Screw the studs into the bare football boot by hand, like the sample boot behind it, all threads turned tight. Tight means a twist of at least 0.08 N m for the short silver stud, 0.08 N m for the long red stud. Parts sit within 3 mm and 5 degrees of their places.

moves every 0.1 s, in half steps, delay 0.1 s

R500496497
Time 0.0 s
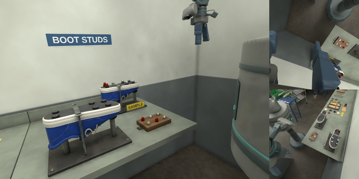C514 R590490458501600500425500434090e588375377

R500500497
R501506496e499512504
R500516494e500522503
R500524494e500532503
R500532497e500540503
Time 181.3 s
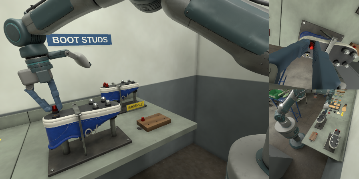C514 R426541366512599509582485555014e508461334

R505498496500550500500
R506498492499596502500
R504498488499620502500
R503498488500626500500
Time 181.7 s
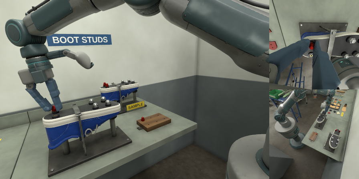C514 R427541365514599503598486514014e507463335

R501498490500626500500
R498498490500626500500
R496498491500624500500
R495498493500624500500
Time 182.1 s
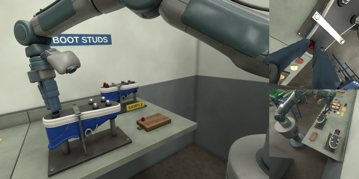C514 R426541363511599491572486432014e507464337

R494498495500626503500
R492498498501626503500
R494498500500626500500
R494498502500626500500
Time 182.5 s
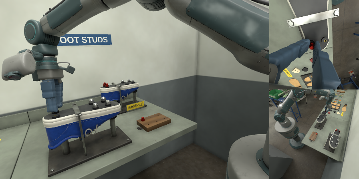C514 R424541362499599487493487401014e511459338

R494498503500626500500
R496498506500624500500
R497498507500624500500
R499498507501626501500
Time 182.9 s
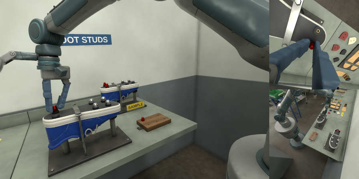C514 R423541363489599492419487443014e515454337

R502498508502626501500
R503498509502626501500
R505498508500626500500
R507498507500626500500
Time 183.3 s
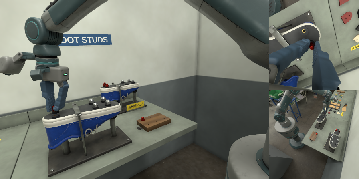C514 R422541365487599504405486528014e517451334

R509498507500626500500
R511498505502624499500
R513498504501626499500
R513498501501618498510
